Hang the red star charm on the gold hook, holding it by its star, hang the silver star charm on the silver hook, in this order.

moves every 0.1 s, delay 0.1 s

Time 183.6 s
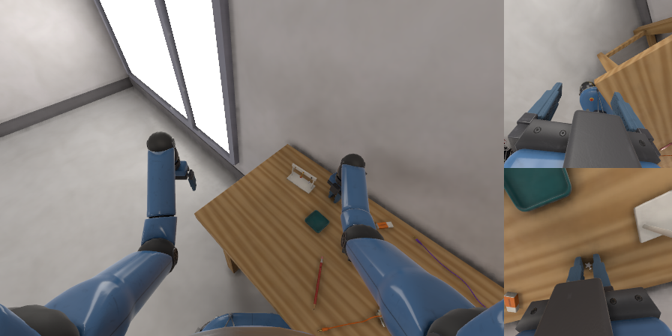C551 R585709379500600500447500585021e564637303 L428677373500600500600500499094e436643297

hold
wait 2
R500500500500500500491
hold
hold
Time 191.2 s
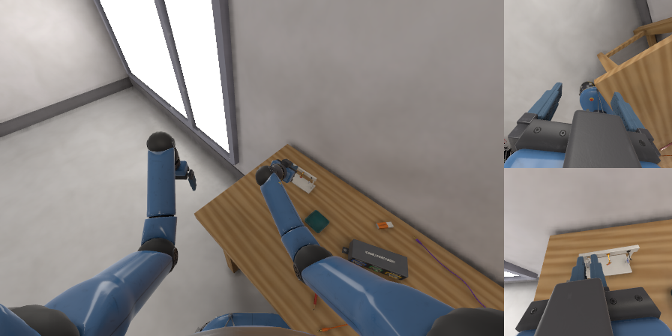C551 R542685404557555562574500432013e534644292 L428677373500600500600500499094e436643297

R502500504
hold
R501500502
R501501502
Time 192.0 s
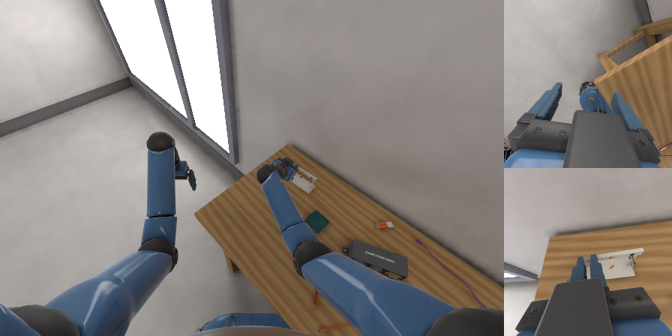C551 R543685406557555562574500432013e533643295 L428677373500600500600500499094e436643297

R501501501
R501501500
hold
R500500500
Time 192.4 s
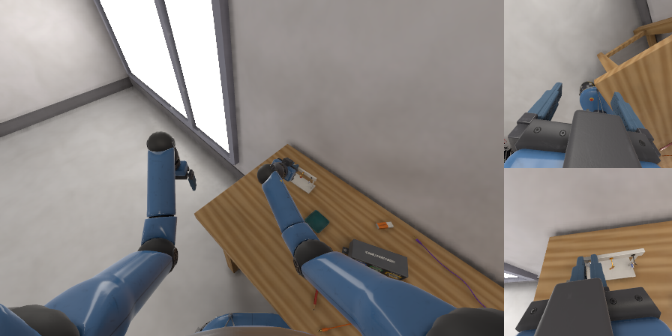C551 R543686407557555562574500432013e534642295 L428677373500600500600500499094e436643297

hold
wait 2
R500500500500500500508
hold
hold
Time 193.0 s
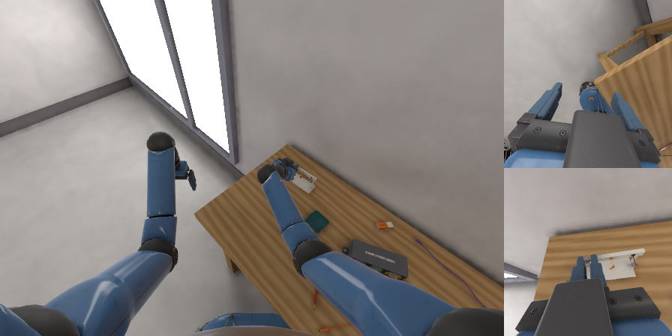C551 R543686407557555562574500432013e534642295 L428677373500600500600500499094e436643297

hold
hold
hold
R499498498
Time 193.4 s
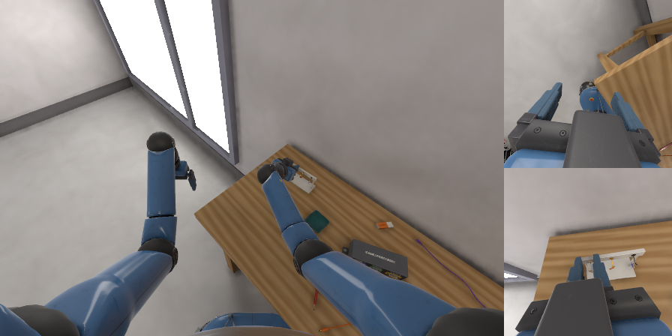C551 R543686407557555562574500432021e534642295 L428677373500600500600500499094e436643297

R496495495
R491491490
R486487484499500501500
R480483478497501502500
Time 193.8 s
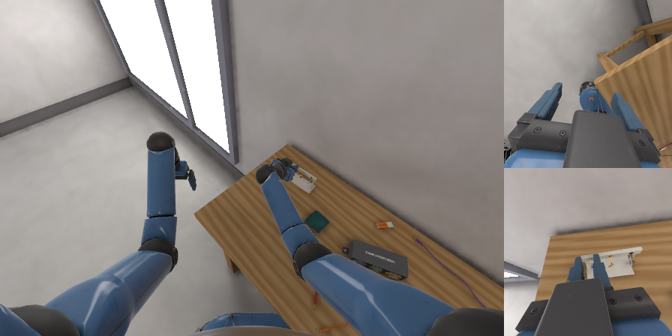C551 R541684405557555562574500432021e533643293 L428677373500600500600500499094e436643297

R476479473496501503500
R475478472496500504500
R477480474496500504500
R481484479496500503500
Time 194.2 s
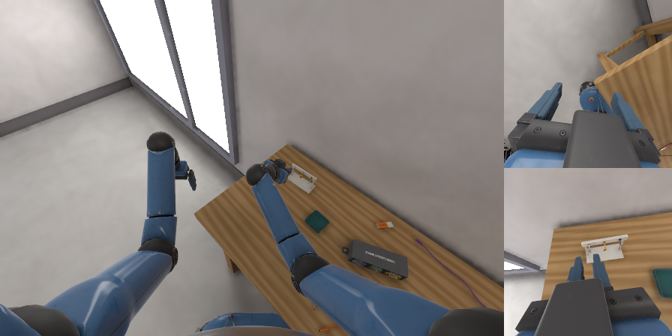C551 R531676394554560559573500432021e532647286 L428677373500600500600500499094e436643297

R484487483497500502500
R488491487498501502500
R493494492
R496496496499500500500
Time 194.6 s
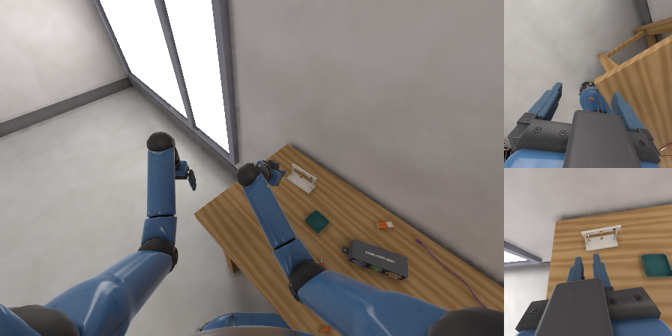C551 R524670386552565556573500432021e530648284 L428677373500600500600500499094e436643297

hold
hold
hold
hold
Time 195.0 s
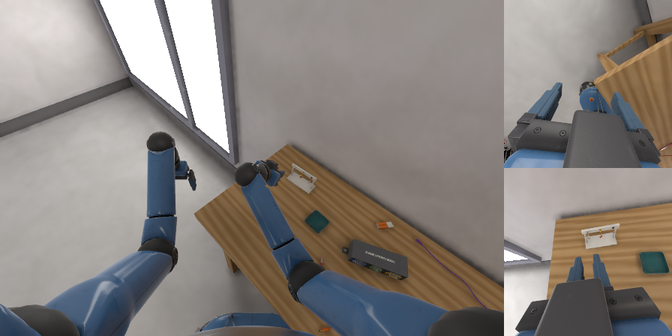C551 R523669385551565555573500432021e529648284 L428677373500600500600500499094e436643297

hold
hold
hold
hold
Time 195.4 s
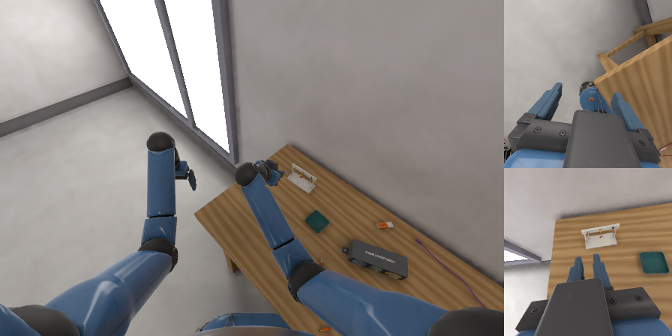C551 R523669385552565555573500432021e529647284 L428677373500600500600500499094e436643297

hold
hold
hold
hold
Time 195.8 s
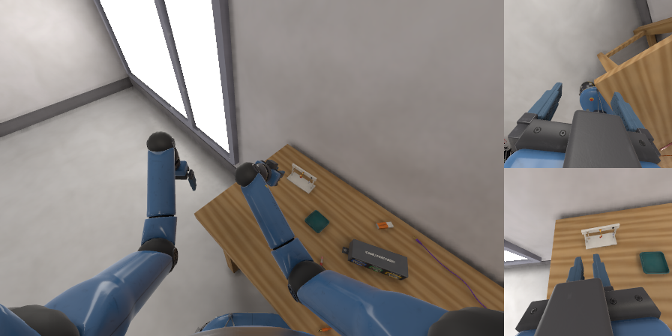C551 R523669385552565555573500432021e529647284 L428677373500600500600500499094e436643297

done
